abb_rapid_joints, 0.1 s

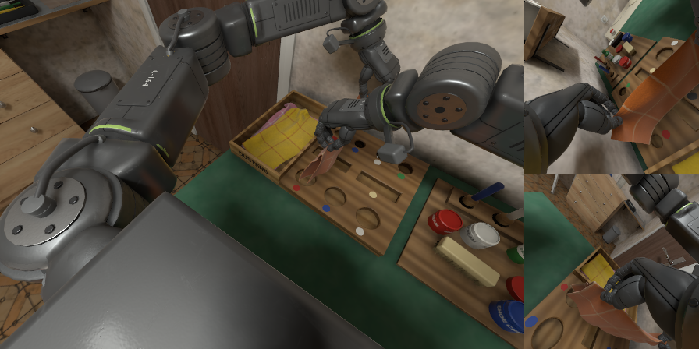R joints 94 23 -84 113 87 -58 5, 415 86 966, 11 2 -99, 9 100 3, 0, tips 17 33 104, 18 45 102, 4 40 100, -10 50 102, -23 52 92. L joints 92 30 -82 71 115 -72 -58, 593 70 967, 13 -1 -99, 9 100 0, 0, tips 17 -34 104, 19 -47 104, 3 -40 101, -10 -51 102, -23 -54 92. Torso joints 626. Base. Head 34 57. Camera 115 40 1282, 44 31 -84, 57 -83 0
T_ROB_R: MoveAbsJ [93.9,23.4,-83.8,112.6,86.6,-57.5,5.2], vmax, fine, tool0;
T_ROB_R: g_MoveTo 0.0;
T_ROB_R: Set_thumb [16.9,32.9,104.1];
T_ROB_R: Set_index [18.2,44.7,102.5];
T_ROB_R: Set_middle [3.9,40.1,99.9];
T_ROB_R: Set_ring [-10.3,50.2,102.2];
T_ROB_R: Set_little [-23.2,52.5,91.8];
T_ROB_L: MoveAbsJ [92.5,29.7,-82.3,71.5,115.0,-71.5,-57.9], vmax, fine, tool0;
T_ROB_L: g_MoveTo 0.0;
T_ROB_L: Set_thumb [16.7,-34.3,103.9];
T_ROB_L: Set_index [18.6,-46.6,103.9];
T_ROB_L: Set_middle [3.4,-40.4,101.2];
T_ROB_L: Set_ring [-10.4,-50.6,101.9];
T_ROB_L: Set_little [-23.0,-54.2,92.0];
Set_torso [625.9];
Set_base [0.0,0.0,0.0];
Set_head [34.4,57.2];

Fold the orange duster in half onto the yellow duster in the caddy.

T_ROB_R: MoveAbsJ [94.0,23.3,-83.8,112.8,86.5,-57.6,5.5], vmax, fine, tool0;
T_ROB_R: g_MoveTo 0.5;
T_ROB_R: Set_thumb [17.9,41.9,100.9];
T_ROB_R: Set_index [16.7,34.9,97.4];
T_ROB_R: Set_middle [4.0,39.1,99.3];
T_ROB_L: MoveAbsJ [92.5,29.9,-82.3,71.9,114.9,-71.4,-57.7], vmax, fine, tool0;
T_ROB_L: Set_thumb [17.2,-42.2,101.1];
T_ROB_L: Set_index [17.3,-36.5,99.1];
T_ROB_L: Set_middle [3.5,-40.2,101.1];
T_ROB_L: Set_ring [-10.4,-51.0,101.9];
T_ROB_L: Set_little [-22.9,-54.1,91.9];
Set_base [11.5,0.6,0.0];
